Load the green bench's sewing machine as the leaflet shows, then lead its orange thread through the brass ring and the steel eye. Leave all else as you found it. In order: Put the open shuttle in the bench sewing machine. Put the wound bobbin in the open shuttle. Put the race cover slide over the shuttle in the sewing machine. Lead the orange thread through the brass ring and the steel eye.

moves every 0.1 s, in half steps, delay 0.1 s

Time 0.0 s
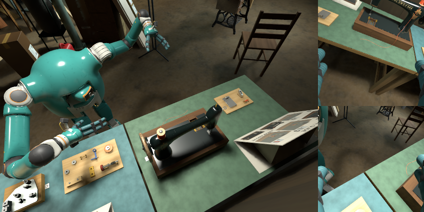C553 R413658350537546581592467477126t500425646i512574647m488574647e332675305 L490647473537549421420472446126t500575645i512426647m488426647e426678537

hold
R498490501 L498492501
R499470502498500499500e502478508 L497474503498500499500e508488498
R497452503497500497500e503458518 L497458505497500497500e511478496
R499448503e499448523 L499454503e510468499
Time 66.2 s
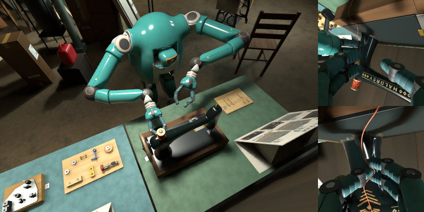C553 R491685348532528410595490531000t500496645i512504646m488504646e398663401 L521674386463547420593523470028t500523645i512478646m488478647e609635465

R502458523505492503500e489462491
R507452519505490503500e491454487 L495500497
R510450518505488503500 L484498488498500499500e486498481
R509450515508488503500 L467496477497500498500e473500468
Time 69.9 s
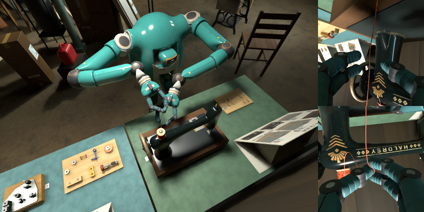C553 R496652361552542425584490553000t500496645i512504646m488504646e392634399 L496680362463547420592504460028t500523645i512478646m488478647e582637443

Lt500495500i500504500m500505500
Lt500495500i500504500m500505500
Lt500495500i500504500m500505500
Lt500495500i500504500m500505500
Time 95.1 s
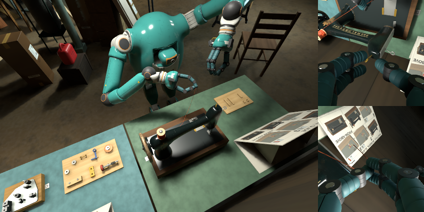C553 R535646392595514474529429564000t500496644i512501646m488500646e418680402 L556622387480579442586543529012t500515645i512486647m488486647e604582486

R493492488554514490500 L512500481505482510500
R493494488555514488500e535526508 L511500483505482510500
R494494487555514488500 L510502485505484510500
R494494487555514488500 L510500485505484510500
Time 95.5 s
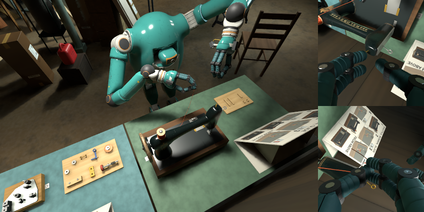C553 R533645389594519471527407526000t500496644i512501646m488500646e424684404 L559622383481579441577549541012t500515645i512486647m488486647e602581484

R496490488555514488500 L508496484502484511500
R496494488555512488500 L510502485505482510500
R497494486555510488500 L511502483505482510500
R495496485555510488500 L510500485505484510500
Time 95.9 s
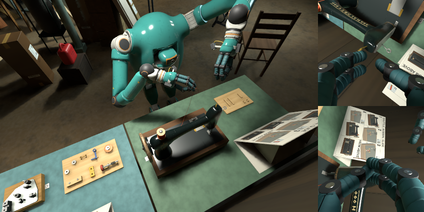C553 R532643386593523471518403482000t500496644i512501646m488500646e431688406 L561622379482580442567553552012t500515645i512486647m488486647e601582481

R495496485555510488500 L510502485505484510500
R497496486555510488500 L510500485505484510500e490496489
R497496486555508488500 L509500487507484512500e489496488
R497496486557508489500 L507500485507484512500e492500490
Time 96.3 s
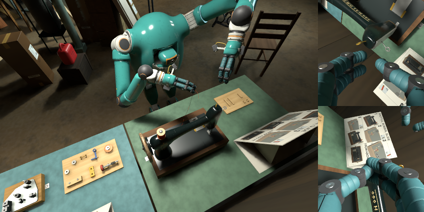C553 R531642383593526475507419442000t500496644i512501646m488500646e437690407 L563622376483580443555556562012t500515645i512486647m488486647e599582479

R497494486557508489500 L508500484505484510500e493502488
R498498484557508489500 L510506485507484512500e493504486
R498496484555506488500 L508502484507484512500
R497494486555506488500e531502508 L505498484507484512500
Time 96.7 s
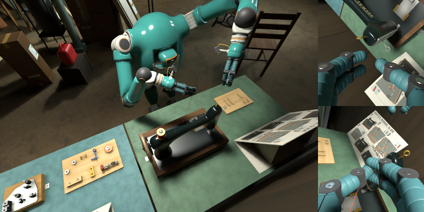C553 R530642379594528481497451413000t500496644i512501646m488500646e443691408 L565623373483582445542556571012t500515645i512486647m488486647e598582475

R495500485559506490500 L505508484507484512500
R498496484557504489500 L506506483507484512500
R498494484556504491500 L505502484508484510500
R496496483558502492500 L504506483508486510500
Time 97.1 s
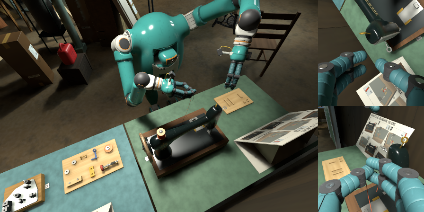C553 R530641376596526489491493401000t500496644i512501646m488500645e449691409 L566623369482583447528556578012t500515645i512486647m488486647e595583472

R496496483558502492500 L502506482508486510500
R499496483558500492500 L501510484510484511500
R499496483556500491500 L499510483510484511500
R499498483556500493500 L496512483510484511500
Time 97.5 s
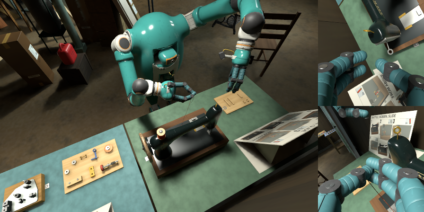C553 R529640373598522499491538408000t500496644i512501646m488500645e454690409 L567624366482585451514552584012t500515645i512486647m488486647e592585467

R500498481556498494500 L494514484508486510500
R504496479556496494500e527488498 L493514486508486510500
R507496478556494494500 L491516487510484511500
R509496479558494495500 L489516488511484509500
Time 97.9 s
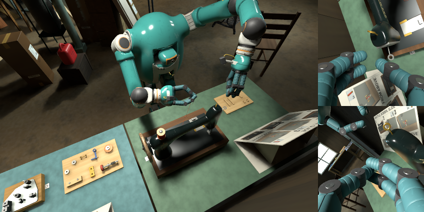C553 R529639368599515509495574432000t500496644i512501646m488500645e458688409 L566627362480587454500547588012t500515645i512486647m488486647e589587462

R512498477555494495500 L487518487509488508500
R520498477545494496500 L487518487506492506500
R527498477533494497500 L489516488504494505500e484504488
R525498480 L490512489
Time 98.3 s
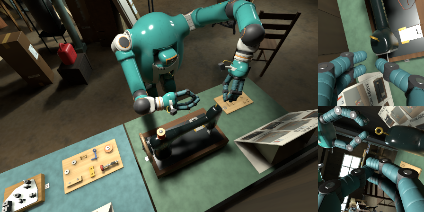C553 R532638364598505518501594467000t500496644i512501646m488500645e463685408 L563631360479588458489540591012t500515645i512486647m488486647e585590457

R519498486503500499500 L494508491
R510498492
hold
hold
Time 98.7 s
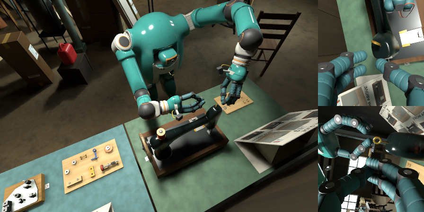C553 R537638360598503520502596474000t500496644i512501646m488500645e465682406 L562633358478588459487539591012t500515645i512486647m488486647e583590455

hold
hold
hold
hold
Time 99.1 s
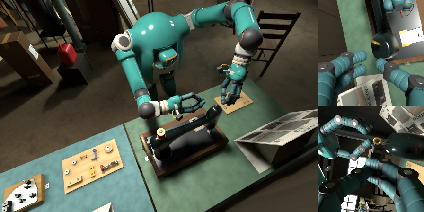C553 R536638360598503519502596474000t500496644i512501646m488500645e465682406 L562633358478588459487540591012t500515645i512486647m488486647e583590456

hold
hold
hold
hold
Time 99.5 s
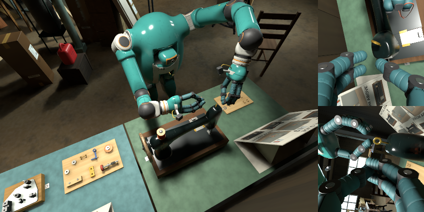C553 R536638360598503519502596474000t500496644i512501646m488500645e465682406 L562633358478588459487540591012t500515645i512486647m488486647e583590456

hold
hold
hold
hold
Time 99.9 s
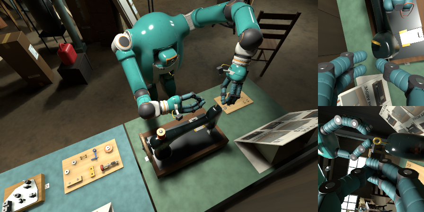C553 R536638360598503519502596474000t500496644i512501646m488500645e465682406 L562633358478588459487540591012t500515645i512486647m488486647e583590456

hold
hold
hold
hold
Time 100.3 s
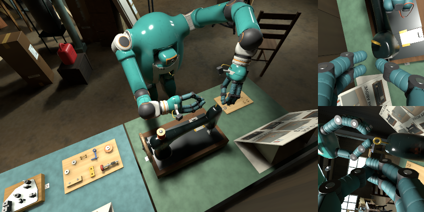C553 R536638360598503519502596474000t500496644i512501646m488500645e465682406 L562633358478588459487540591012t500515645i512486647m488486647e583590456

hold
hold
hold
hold
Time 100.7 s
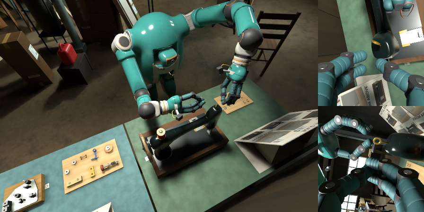C553 R536638360598503519502596474000t500496644i512501646m488500645e465682406 L562633358478588459487540591012t500515645i512486647m488486647e583590456

L507494514t500504500i500496500m500496500
L514488530499502497500t500508500i500492500m500492500
L514488552499512487500
L506500568499524476500
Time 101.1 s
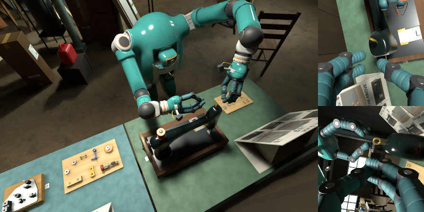C553 R536638360598503519502596474000t500496644i512501646m488500645e465682406 L563632361479589458488540591019t500519646i512483647m488483647e586588459

L494514568499534468500
R500502500502500501500 L485526560496540466500e517474540
L484530551492544469500e517478540
L484528547490546472500
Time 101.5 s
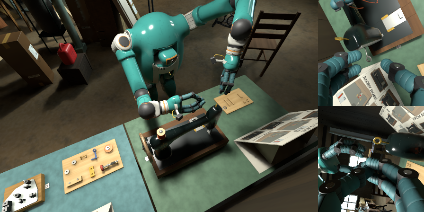C553 R537638360598503520502597474000t500496644i512501646m488500645e465682406 L563635375489591460519541589028t500523645i512478647m488478647e592582469

L484528544486544474500
R500498500 L483528541482544476500
L482532536478544479500
L479534529474542481500
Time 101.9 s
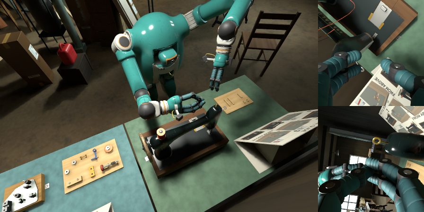C553 R537638360598504520502597474000t500496644i512501646m488500645e465682406 L559641385493588453556542571028t500523645i512478647m488478647e598580478

L474536522470540483500e522506526
L471538515468540484500e517508518
L469540508465538485500
Re499502502 L467542503464534486500e528542494
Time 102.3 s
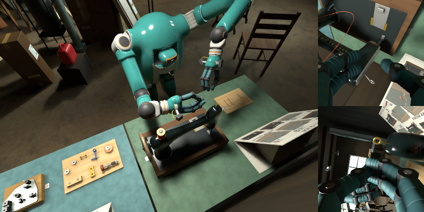C553 R536638360598504520502597474000t500496644i512501646m488500645e465682406 L554649389487577438580545540028t500523645i512478647m488478647e603582483

L467538496463530488500e542574487
L469538489461526487500e546596480
L467542481456524486500e541624469
L461544475454520487500e533642464
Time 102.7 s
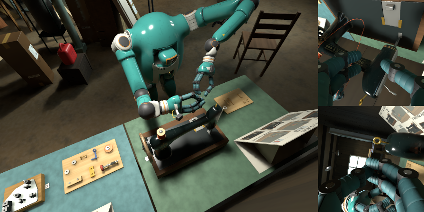C553 R536638360598504519502597474000t500496644i512501646m488500645e465682406 L546658388478560423590542507028t500523645i512478647m488478647e610596480

L461548465459514490500e511632457
L462548452467508493500e489608450
L468544442479504496500
L476540437
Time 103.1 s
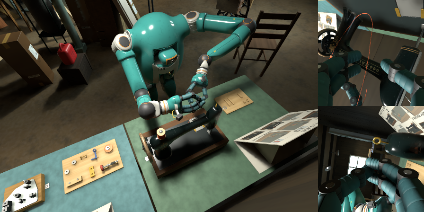C553 R537638360598504519502597474000t500496644i512501646m488500645e465682406 L537667380472537411593534485028t500523645i512478647m488478647e613623471

L483530441
L486526448
L485522453
L485518457
